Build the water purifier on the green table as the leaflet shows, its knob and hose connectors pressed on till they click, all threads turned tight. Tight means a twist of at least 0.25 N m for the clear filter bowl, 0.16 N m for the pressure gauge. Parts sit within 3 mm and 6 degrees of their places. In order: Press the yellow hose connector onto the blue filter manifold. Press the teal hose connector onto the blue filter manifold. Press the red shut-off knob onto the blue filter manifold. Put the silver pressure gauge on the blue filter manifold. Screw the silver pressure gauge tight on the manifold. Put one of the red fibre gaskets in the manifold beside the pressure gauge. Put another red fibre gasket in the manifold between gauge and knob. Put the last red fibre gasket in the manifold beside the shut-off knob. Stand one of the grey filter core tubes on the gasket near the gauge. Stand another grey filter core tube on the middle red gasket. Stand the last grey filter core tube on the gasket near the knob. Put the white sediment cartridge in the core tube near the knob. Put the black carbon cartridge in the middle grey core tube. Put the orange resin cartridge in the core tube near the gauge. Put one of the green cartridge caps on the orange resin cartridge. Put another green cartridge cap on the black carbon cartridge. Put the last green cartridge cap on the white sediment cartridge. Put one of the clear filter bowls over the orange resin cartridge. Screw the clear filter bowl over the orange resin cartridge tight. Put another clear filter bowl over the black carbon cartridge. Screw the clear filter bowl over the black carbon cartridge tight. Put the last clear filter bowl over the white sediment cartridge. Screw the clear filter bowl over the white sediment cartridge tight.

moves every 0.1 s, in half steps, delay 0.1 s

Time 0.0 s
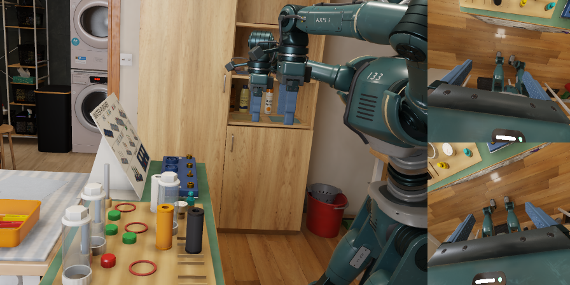C515 R536559559500600501503499600110e558519629 L547544489499600500504500600110e586493425

hold
R500494500 L500494500
R500480500e500482500 L500480500e500482500
R500466500e500466500 L500468500e500464500
R500464500e500460500 L500464500e500458500
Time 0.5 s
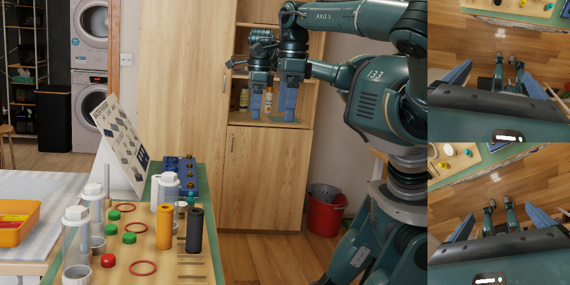C515 R536554559500600501503499600110e558515629 L547539489499600500504500600110e586489425

R500474500e500470500 L500472500e500470500
Le500486500
hold
R500500500 L500500500
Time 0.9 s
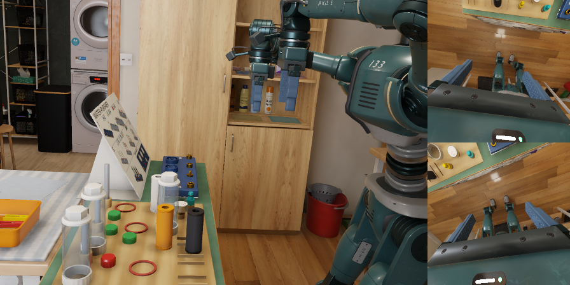C515 R536552559500600501503499600110e558512629 L546537489500600500504500600110e586485425

hold
hold
hold
B503503504
B508508510
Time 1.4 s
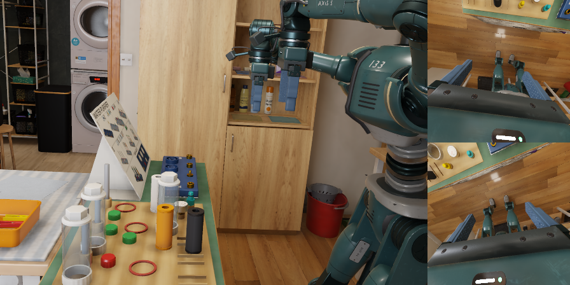C515 R536551559500600500502500600110e557512628 L547536488499600499503501600110e586485424

B515513517
B520519524
B525524530
B530528535
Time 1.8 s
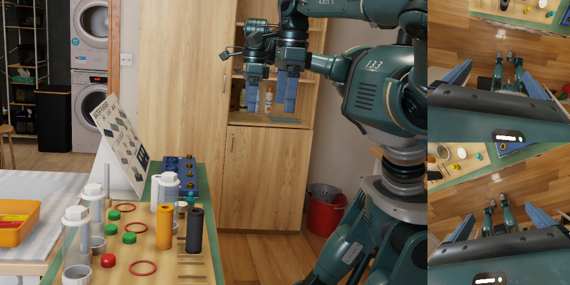C515 R527551545500600500496500600110e544512615 L542536475499600499497501600110e585485414

B534532540
B536535543
B538537546
B539538548
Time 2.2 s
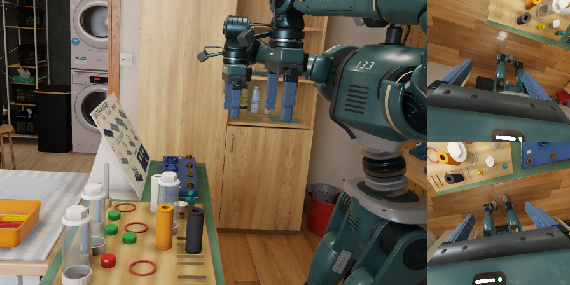C515 R513552520500600501485499599110e519512588 L536536452500600499486501599110e586485393

B539539548
B539538547
B537537546
B535535544
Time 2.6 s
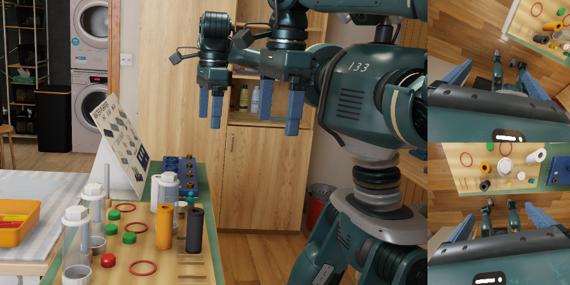C515 R500552486500600501471499596110e496512555 L532536422500600500472500596110e590485371

B532531539
B529527534
B524523529
B519518523
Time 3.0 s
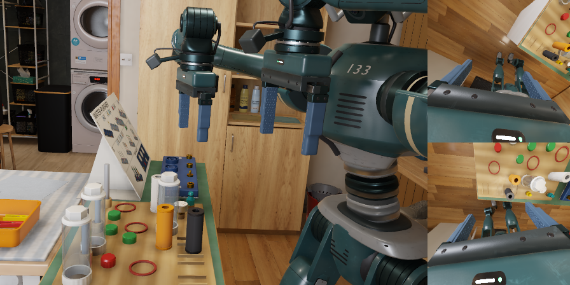C515 R493552458500600501460499592110e483512528 L532537398500600500461500592110e596485355

B513512516
B507506509
hold
hold
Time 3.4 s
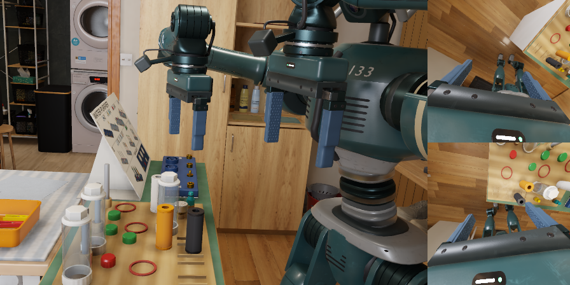C515 R492552447500600501456499590110e479512519 L533537389500600500457500590110e598485351

hold
hold
hold
R501508513500518500500
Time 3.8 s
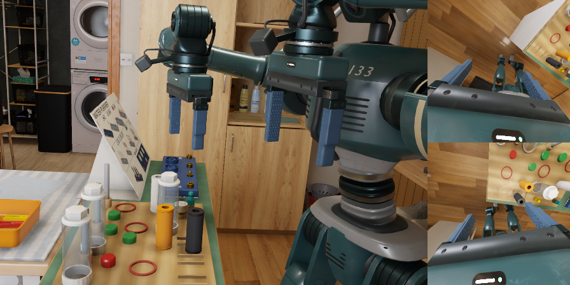C515 R492551448500600501456499590110e479512520 L533536390500600499457500590110e597485351

R503518527500536500500
R504526540500558500500
R504532548500574500494
R505532550500582500500
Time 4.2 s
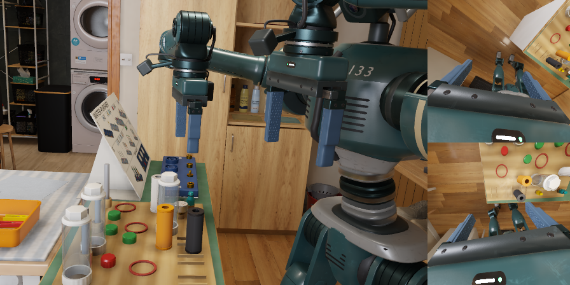C515 R493557455500600501495499600108e479514528 L533536390500600499457500590110e597485351

R505530547500584500482
R504530545500586500500
R502530544500586500481e509502549
R504528543501584499500
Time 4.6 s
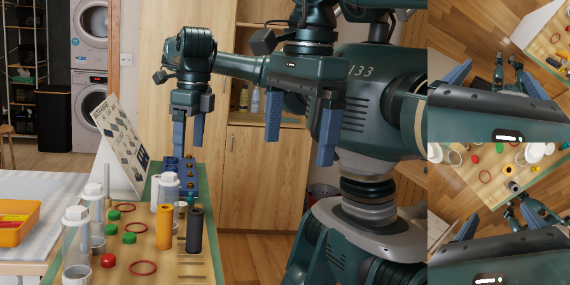C515 R493562464500600500547500588085e481516538 L533536390500600499457500590110e597485351

R504526540500584500483
R504528540500586500500
R502528541500586500483
R502526541500586500500
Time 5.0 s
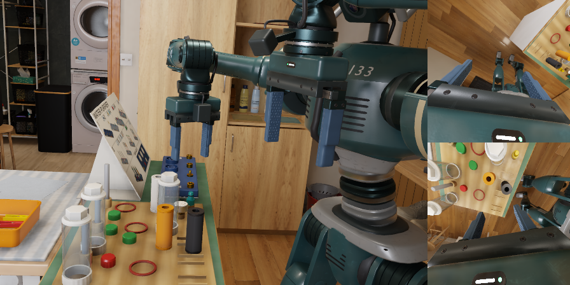C515 R494569474500600501593500536055e483518548 L533536390500600499457500590110e597485351

R504526540500586500483
R504526540500584500500e518506540
R504526540500584500500e520504539
R504526540500584500500
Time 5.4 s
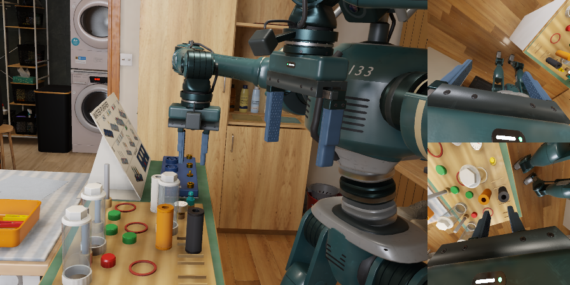C515 R495574482500600501598500483038e487520557 L533536390500600499457500590110e597485351

R504526540500584500500
R502528541500584500500
R504528543500586500500
R504530545500586500500
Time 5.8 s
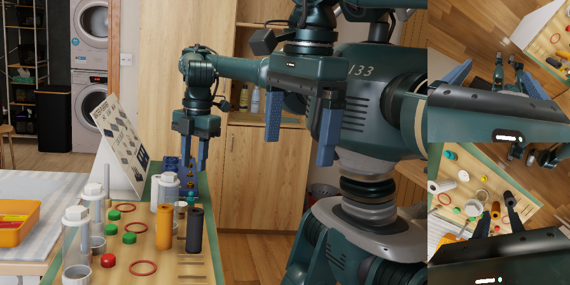C515 R496580491500600501563500423038e493523566 L533536390500600499457500590110e597485351

R502530547500584500500
R502534550500584500500
R504540548500582500500
R504560545500570500500
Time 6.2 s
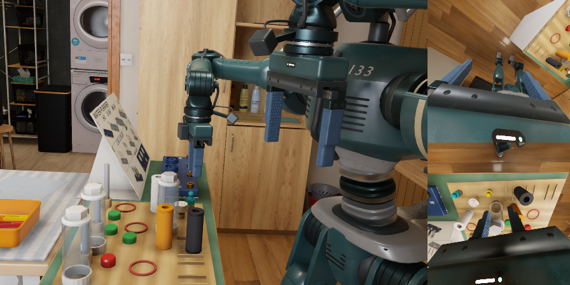C515 R497588501500600500507500400038e501526576 L533536390500600499457500590110e597485351

R504578537500554500500
R503586521501530501500e507514507
R502580509e492514491
R500560500
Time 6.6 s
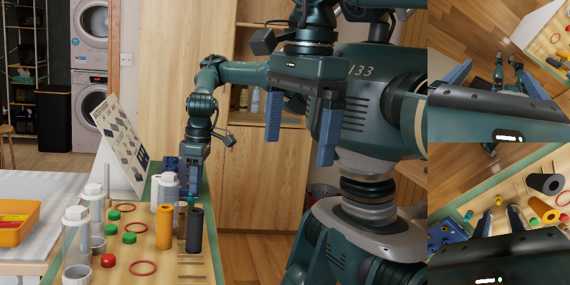C515 R498603507500600501481501402038e503529578 L533536390500600499457500590110e597485351

R500540500
R500520500
hold
hold
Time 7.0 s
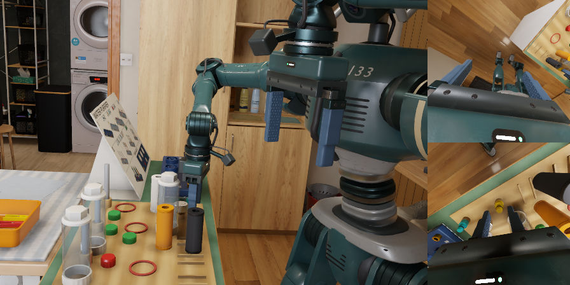C515 R498610507500600501482501402038e503531577 L533536390500600499457500590110e597485351

hold
R501508499499500499500
R504516499
R504522499
R501526499
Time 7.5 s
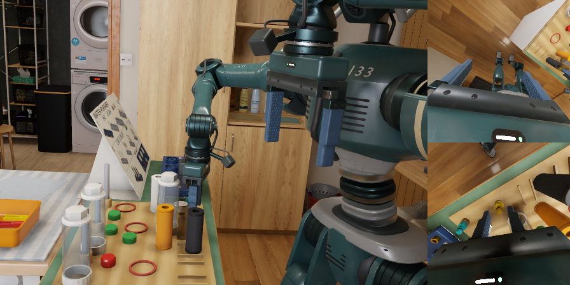C515 R498612506500600500482500402038e502532576 L533536390500600499457500590110e597485351

R501532499
R500536500
R501530501
R500522500
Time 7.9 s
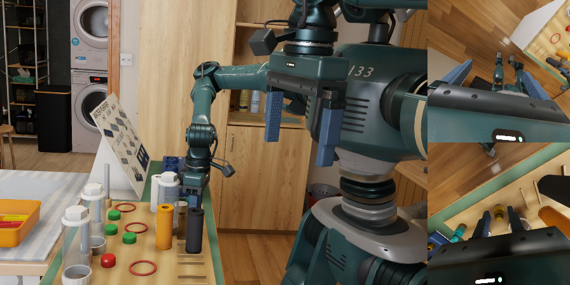C515 R499619506501600500482500402038e501534575 L533536390500600499457500590110e597485351

hold
hold
hold
R500500500500500500477
hold
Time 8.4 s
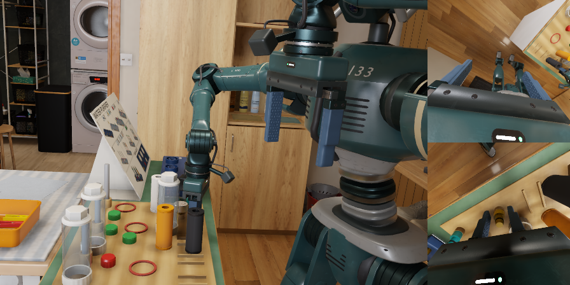C515 R499621506500600500482500402038e500535574 L533536390500600499457500590110e597485351

hold
hold
hold
hold
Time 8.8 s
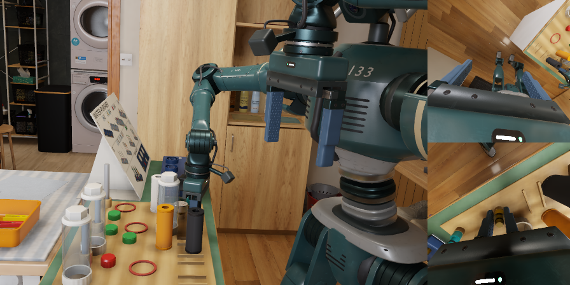C515 R499621506501600500482500402022e500535574 L533536390500600499457500590110e597485351

hold
R500500500500500500490
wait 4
R500486500
R500470500
R499450499
R500434503
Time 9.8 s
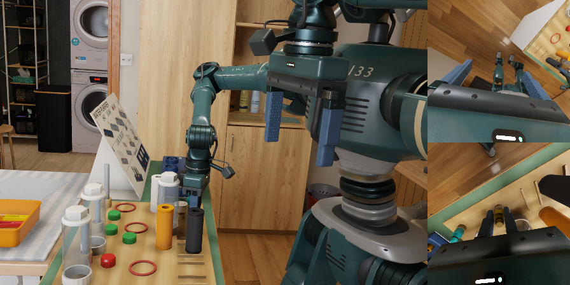C515 R498615506500600500482500402022e502533576 L533536390500600499457500590110e597485351

R498424521501494499500
R495428545501488499500
R493456575500478500500
R492484597500470500500
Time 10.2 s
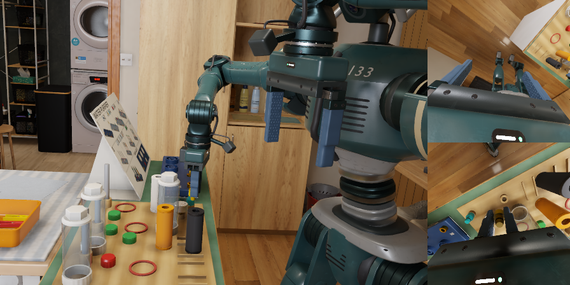C515 R497601518501600500494500400022e513527586 L533536390500600499457500590110e597485351

R493500602500464500500
R493502602501462499500
R493504599501462499500e593484534 Le500498500
R492506597500462500500e588490525
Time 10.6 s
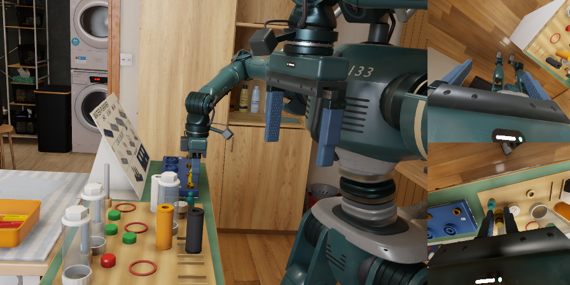C515 R496602537501600500517500401022e534523596 L533536390500600500457500590110e597485351

R492516597500462500500
R493524599500464500500
R493528590501468501500
R494524579501474501500
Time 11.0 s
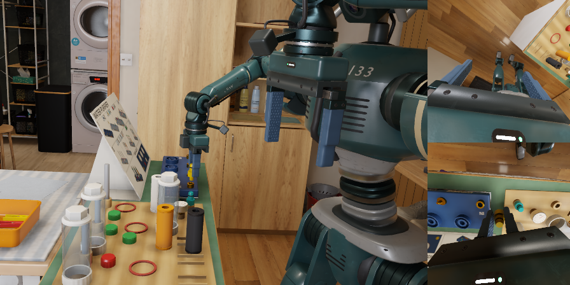C515 R494606557501600500541499409022e548520598 L533536390500600499457500590110e597485351

R495518556501482499500
R496512537500490500500
R499506517
hold
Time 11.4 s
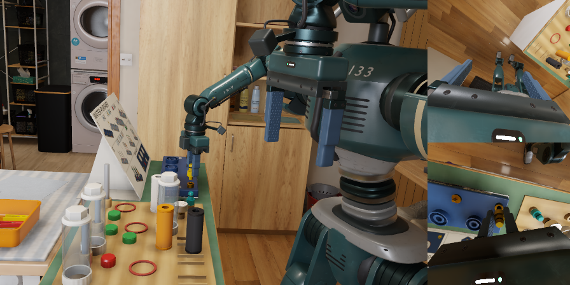C515 R494609566501600500549499413022e550518598 L533536390500600499457500590110e597485351

R500500500
hold
hold
R500506497
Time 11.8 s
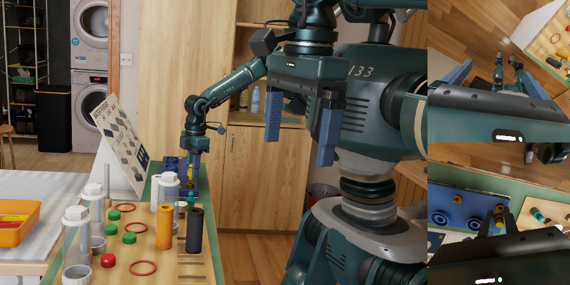C515 R494609565501600500549499413022e550518598 L533536390500600499457500590110e597485351

R500514494e496508501
R500516497
R499514499
R500514500
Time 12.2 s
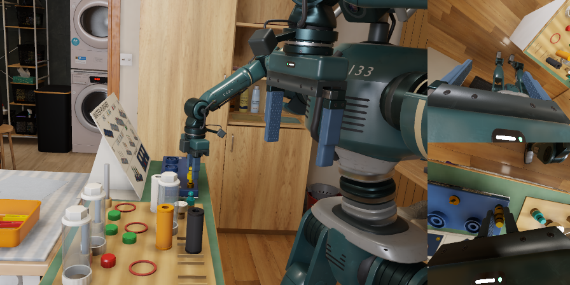C515 R494612565501600500549499413022e549519598 L533536390500600499457500590110e597485351

R500516500
R500520500
R500524500
R500526500
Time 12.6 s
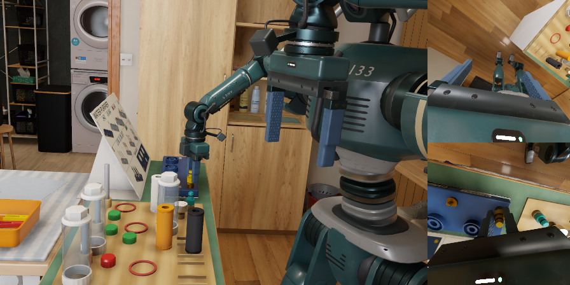C515 R494614565500600500549500413022e547519598 L533536390500600499457500590110e597485351

R500530500
R500526500
hold
hold
R500512500
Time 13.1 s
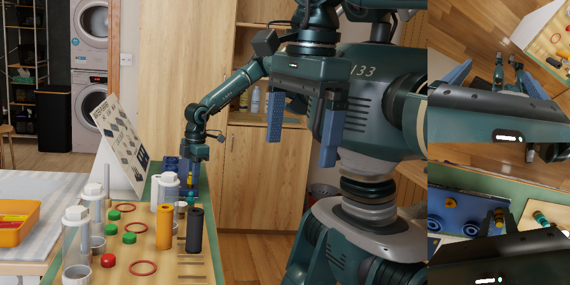C515 R494615565500600500549500413022e547520598 L534537389500600500457500590110e597485351

R500500500
R500496500
hold
hold
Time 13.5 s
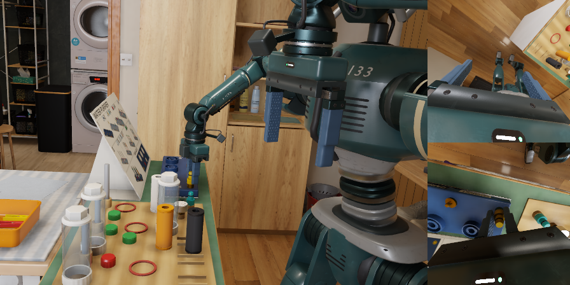C515 R494615565501600500549499413022e547519598 L533536390500600499457500590110e597485351

hold
R500500500
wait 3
R500500500500500500513
hold
hold
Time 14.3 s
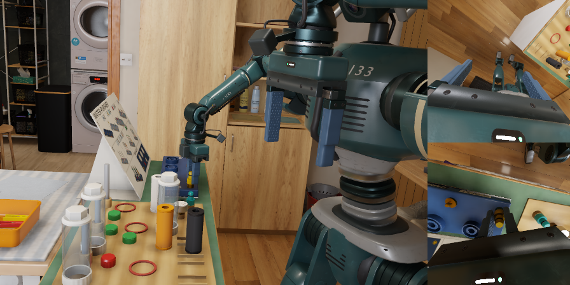C515 R494615565501600500549499413029e547519598 L533536390500600499457500590110e597485351

hold
hold
R500490500
R500474500
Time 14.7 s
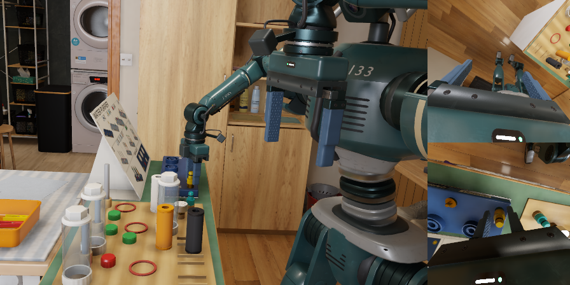C515 R494614565501600500549499413035e547519598 L533536390500600499457500590110e597485351

R500454500
R500440497
R501444472
R501460439501500499503e487510501
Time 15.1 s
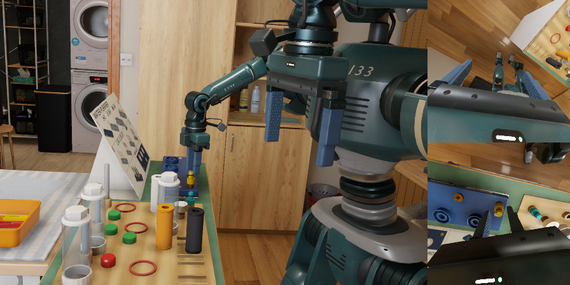C515 R494603563501600500549500413035e552517598 L533536390500600499457500590110e597485351

R501488415
R501514409
R504532418499500499500
R503536432
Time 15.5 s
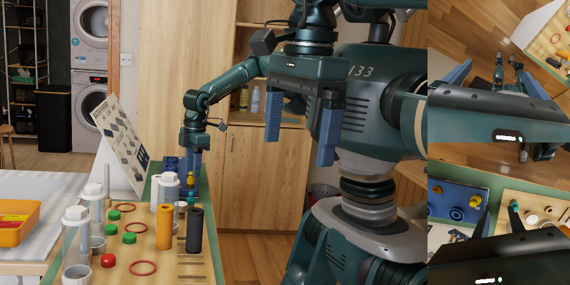C515 R494605545501600501549500413038e539521597 L533536390500600499457500590110e597485351

R502532449
R501522466
R499512482
hold
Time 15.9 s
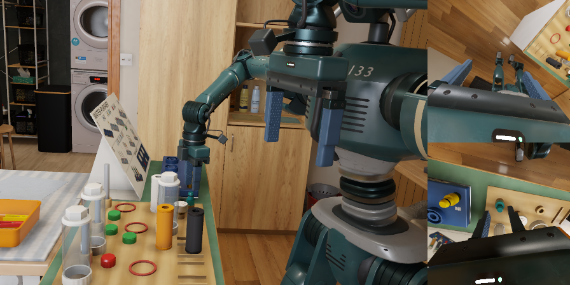C515 R494610537501600500549499413038e530523594 L533536390500600499457500590110e597485351

hold
hold
R499512501
R499526501
R500540500
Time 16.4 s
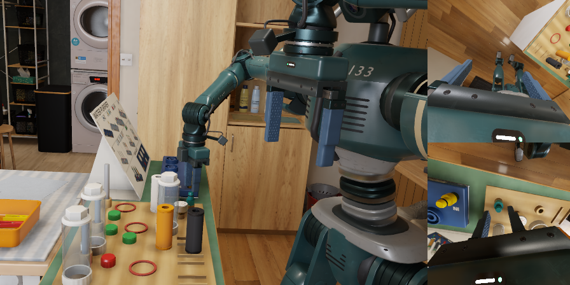C515 R494612537501600500549499413038e529523594 L533536390500600499457500590110e597485351

R500546500
R500542500
R500530500
R500516500
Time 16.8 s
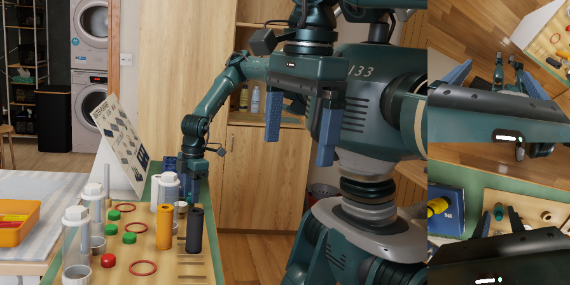C515 R494621537502600500549499413038e524525592 L533536390500600499457500590110e597485351

hold
hold
R500498500500500500477
hold
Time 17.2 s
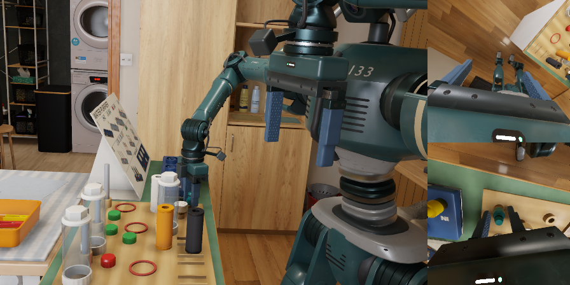C515 R494621537502600500549499413037e524525592 L533536390500600499457500590110e597485351

R500500500
hold
hold
hold
R500488500500500500490
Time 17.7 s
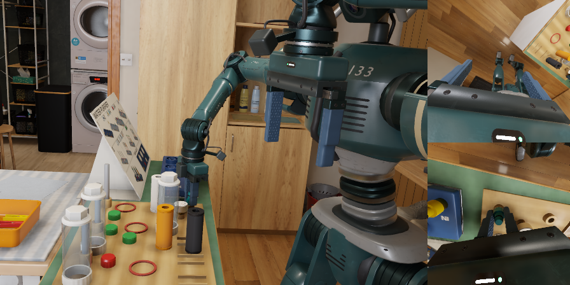C515 R494621537502600500549499413023e524525592 L533536390500600499457500590110e597485351

R500470500
R500450500
R501434501
R500416508e549490518
